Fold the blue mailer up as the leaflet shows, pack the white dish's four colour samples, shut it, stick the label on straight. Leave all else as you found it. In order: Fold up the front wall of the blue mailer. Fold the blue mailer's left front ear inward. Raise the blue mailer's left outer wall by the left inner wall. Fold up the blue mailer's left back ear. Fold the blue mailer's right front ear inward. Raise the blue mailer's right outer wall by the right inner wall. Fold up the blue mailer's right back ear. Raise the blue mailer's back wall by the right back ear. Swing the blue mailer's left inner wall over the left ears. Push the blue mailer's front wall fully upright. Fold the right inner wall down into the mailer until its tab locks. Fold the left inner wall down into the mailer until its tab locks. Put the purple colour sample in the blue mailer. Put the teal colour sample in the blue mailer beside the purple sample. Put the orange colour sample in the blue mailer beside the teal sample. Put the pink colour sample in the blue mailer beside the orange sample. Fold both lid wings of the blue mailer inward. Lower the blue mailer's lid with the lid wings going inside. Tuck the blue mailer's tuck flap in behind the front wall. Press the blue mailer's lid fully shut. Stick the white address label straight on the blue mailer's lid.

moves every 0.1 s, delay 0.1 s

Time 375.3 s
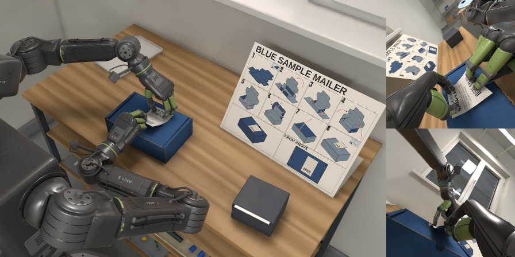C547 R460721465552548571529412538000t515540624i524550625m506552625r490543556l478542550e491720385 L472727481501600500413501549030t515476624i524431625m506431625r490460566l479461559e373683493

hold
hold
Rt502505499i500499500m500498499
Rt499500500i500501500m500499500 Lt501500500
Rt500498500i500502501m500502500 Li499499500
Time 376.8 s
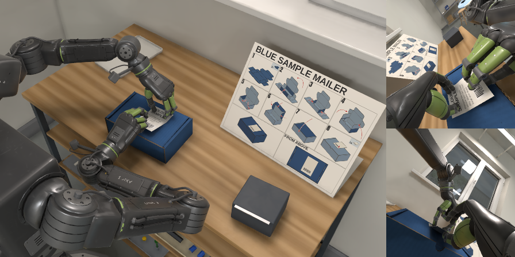C547 R460721465552548571529412538023t515525624i523563626m506563625r490540563l479539559e491720385 L472727481501600500413501549030t515476625i524430625m507431625r490460566l479461559e373683493

Rt501503500r500500502
Rt501503500r500500502 Lm499498501
hold
Rt500502500
hold
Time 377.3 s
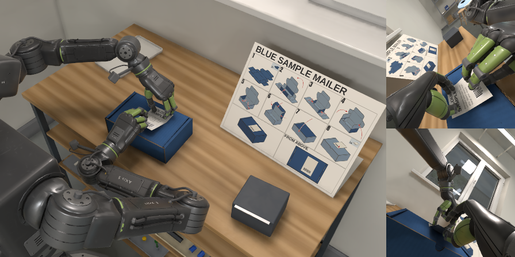C547 R460721465552548571529412538019t515528624i523563626m506563625r490540566l479539559e491720385 L472727481501600500413501549030t515476625i524430625m506431625r490460566l479461559e373684493

Lt502500500m500498500
hold
R498501500 Lm501498500
R497502498
R495502496
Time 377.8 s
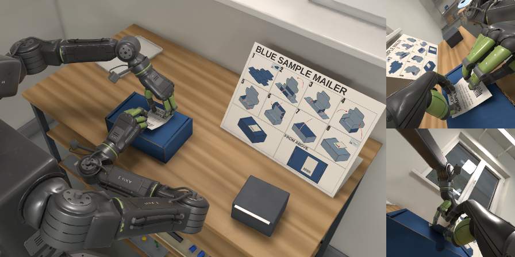C547 R460721465552548571529412538018t515529624i523563626m506563625r490540566l479539559e491721385 L472727481501600500413501549030t515475624i524430625m506430625r490460566l479461559e373683493

R494502495 Lm500499501
R494502494e505504484
R494502493e504507481
R494502493t500501500e505506481 Lt499500500
R495501492t500502500e505504482
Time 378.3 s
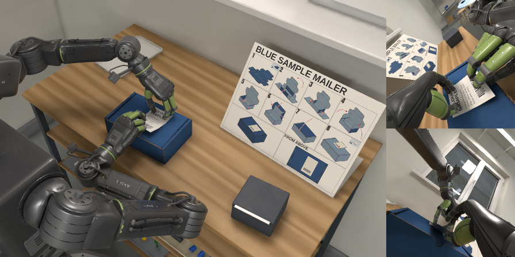C547 R458722462552548571529412538019t515529624i523563626m506563625r490540566l479539559e490724383 L472727481501600500413501549030t517476624i524430625m507430625r490460566l479461559e373684493

R497500488e507504477 Lt498500500
R500497482e510502472
R503494479
R506493479 Lt497500500
R508492481 Lm500500501
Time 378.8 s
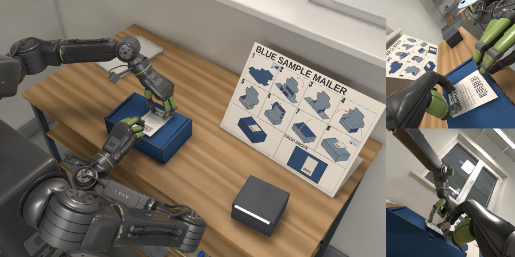C547 R459720454552548571529412538017t516531624i523563626m506563625r490540566l479539559e490727375 L472727481501600500413501549030t517476624i524430625m506430625r490460566l479461559e373684493

R510491482
R513491484 Lt497500500
R515491488e524476469
R512493493 Lt496500500
R505497497
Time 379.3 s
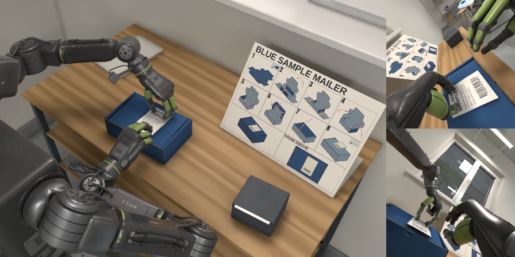C547 R466715445552548571529412538017t516531624i523563626m506563625r490540566l479539559e497723365 L472727481502600500413501549031t516476624i524430625m506431625r490460566l479461559e373684493

R499500500 Lt496499500
hold
Lt496499500
hold
hold
R498502501
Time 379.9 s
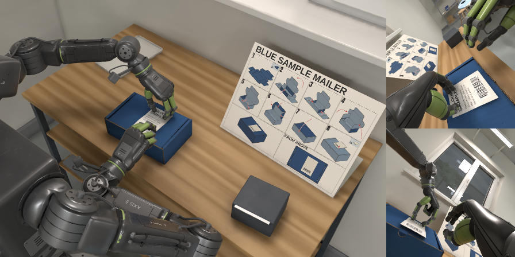C547 R468714444552548571529412538017t516531624i523563626m506563625r490540566l479539559e498721363 L472727481502600500413501549030t514476624i524430625m506431625r490460566l479461559e373684493

Lt498500499
hold
Lt499500500
Lt500499500
R500500503499499499500 L496506500
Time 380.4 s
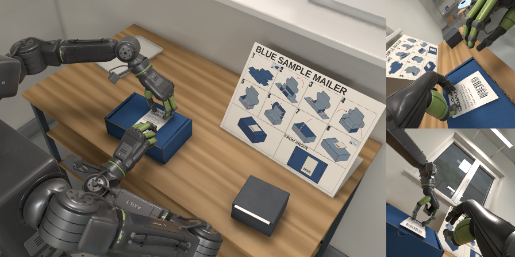C547 R468715444552548571529412538017t516531624i523563626m506563625r490540566l479539559e498721363 L472727481502600500413502549030t513476624i524430625m506431625r490460566l479461559e373684493

R516498515496494500500 L497501500
R534495526492489501500 L496497498t501500500m500499500
R539492521489486502500e530438450 L490497488
R533489508489486503500e521441446 L484498479500501500500t502500500
R523488495489486503500 L486502483m500501500
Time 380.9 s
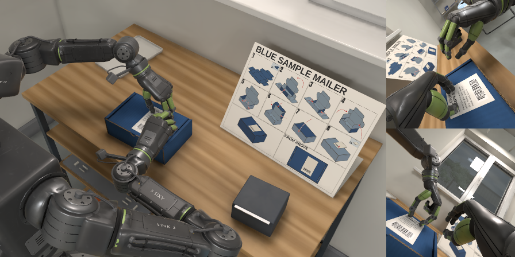C547 R483712453537560571523420555017t516531624i523563626m506563625r490540566l479539559e508700348 L469726477501600500413501549030t514475624i524430625m506430625r490460566l479461559e370683495

R516489488489486503500 L493504493
R511491482490486503500 L497507500
R508492478490486503500 L498506501
R504492474489487503500 L498500500
R501492472489487502500 L497496500
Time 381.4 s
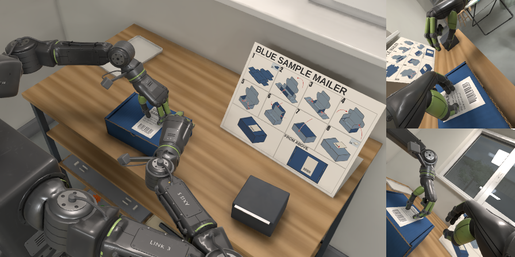C547 R489708442516575564511434574017t516531624i523563626m506563625r490540566l479539559e506682322 L468727475501600500413501550030t515476624i524430625m506431625r490460566l479461559e369684495

R501494478491489502500 L494495495m500499500
R501495487493491503500 L491498489
R501497492493492502500 L489501487
R502497494494492502500 L490502488
R504497496494492502500 L493503493
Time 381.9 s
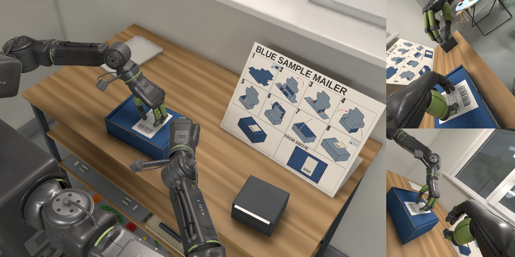C547 R491705433504583556500444583017t516531624i523563626m506563625r490540566l479539559e500677312 L465726471501600500413501550030t515476624i524430625m506430625r490460566l479461559e367683495

R506497497494492502500 L497504497
R505497497494492502500 L498504499
R500497499496494501500 L498504499
L498505500
L498501500
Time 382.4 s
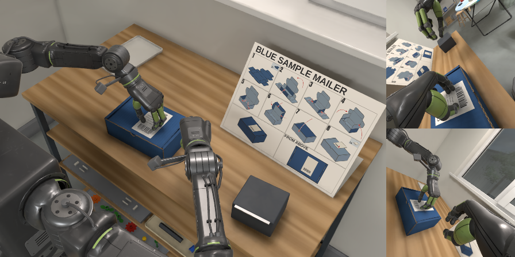C547 R495703431495587550491450586017t516531624i523563626m506563625r490540566l479539559e500676311 L464727469501600500413501550030t515476624i524430625m506431625r490460566l479461559e366684496

R494501501499499500500 L497496500t500497500i500502500m500501500r500500499
L493495492t500493499i499504499m500504499r500500497l500499498e515496496
L487498482t500501500i499500500m500500501r500500499l500500499e509495498
L487502483i500498501m500499501r500500501l500500501e511501497
L492505492e514504496
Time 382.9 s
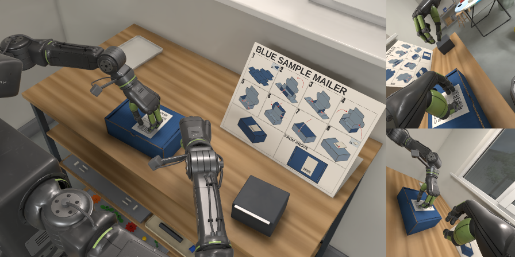C547 R495703431494587549491451586017t516531624i523563626m506563625r490540566l479539559e500676311 L461726465501600500413501550026t515473624i523432625m506432625r490460564l478461558e365682496

L497505498
L498507501
L498505500
Lm500499500
Li500500499
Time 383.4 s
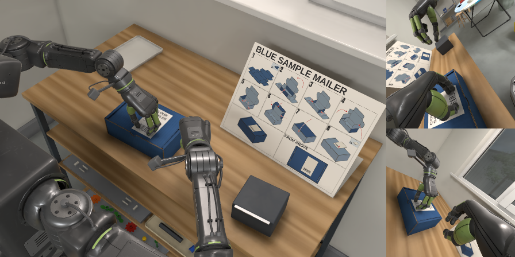C547 R495703431494587549491451586017t516531624i523563626m506563625r490540566l479539559e500676311 L461727464502600500413502550029t515476624i524431626m506432625r490460566l478461560e363683496

Lm500498500
Rt499498500i500502500m500502500 Lt500503500i500497499m500495500
Rt499486500i500514500m500514500 L498494500t500517500i500485500m500482500
Rt500479500i500521500m500521500 L498481500t499521501m500479500
Rt500482500 L493472503500499499500t500514500m500487500
L485473506499498499500t500503500m500498500
L474479513499496497500t500498500m500503500
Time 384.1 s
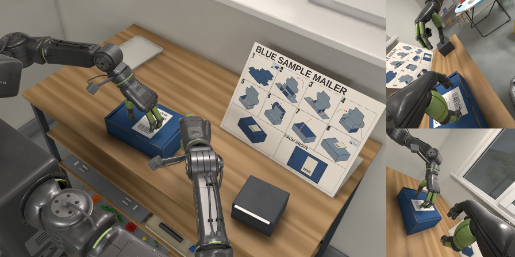C547 R495703431494587549491451586054t515513625i523581626m507582625r490540566l479539559e500676311 L460721465501600500413501549064t515493624i524417625m506412625r490460566l478461560e363680497

L464486519499494496500
L459490523498493496500m500502500e469498503
L457491523497493496500t500499500
L458491521498494496500
L457491520498494496500
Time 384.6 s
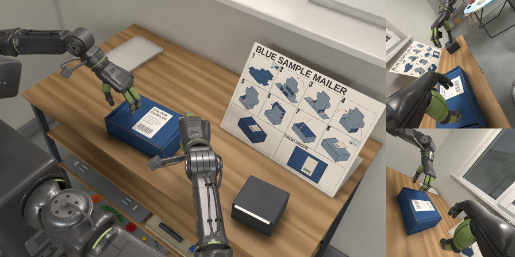C547 R495703431494587549491451586060t515509624i523584626m507584625r490540566l479539559e500677311 L440712476509600498408509539060t515491624i524416625m506415625r490460566l478461560e335679498

L457492520498494497500
L456492520498493497500
L456493519498493496500
L455494517498493496500
L467496512498496497500e485497493
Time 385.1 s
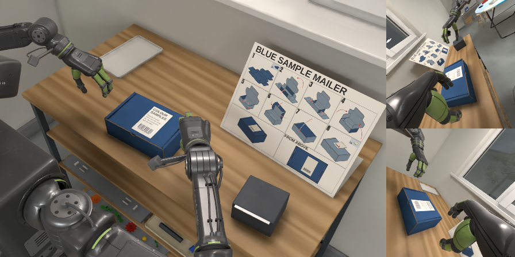C547 R495703431494587549491451586060t515509624i523584626m507584625r490540566l479539559e500677311 L421708485515599497405516528060t515491624i524416625m506416625r490460566l478461560e314680492

L485499505
L497501501500500500500
hold
hold
hold
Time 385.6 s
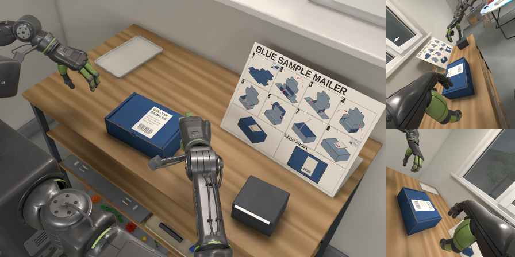C547 R495703431494587549491451586060t515509624i523584626m507584625r490540566l479539559e500677311 L413706488518598496405518524060t515491624i524416625m506416625r490460566l478461560e305679488

hold
hold
hold
hold
hold
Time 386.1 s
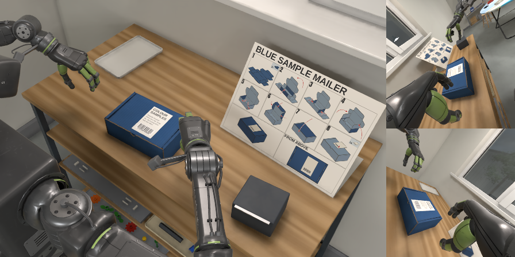C547 R495703431494587549491451586060t515509624i523584626m507584625r490540566l479539559e500677311 L413706488518598496405518524060t515491624i524416625m506416625r490460566l478461560e305679488

hold
hold
hold
hold
hold
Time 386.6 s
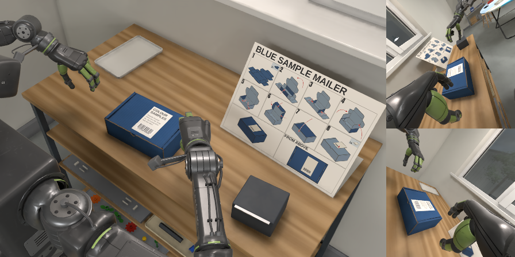C547 R495703431494587549491451586060t515509624i523584626m507584625r490540566l479539559e500677311 L413706488518598496405518524060t515491624i524416625m506416625r490460566l478461560e305679488

done
